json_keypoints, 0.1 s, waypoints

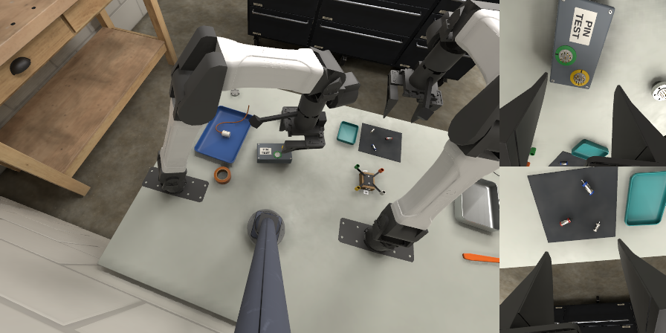R 396 -296 121, 2 -2 -100, -4 100 -2, 75. L 255 15 79, 1 1 -100, 96 28 1, 75. Camera -101 16 623, 41 11 -91, 27 -96 0
{"right": {"points": [394.1, -294.0, 240.5, 398.0, -343.4, 121.3, 394.5, -248.5, 119.7]}, "left": {"points": [254.2, 13.6, 198.8, 300.6, 28.4, 79.3, 209.5, 1.4, 78.3]}}

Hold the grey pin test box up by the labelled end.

{"left": {"points": [253.9, 8.9, 193.8, 300.3, 23.8, 74.3, 209.3, -3.2, 73.4]}}
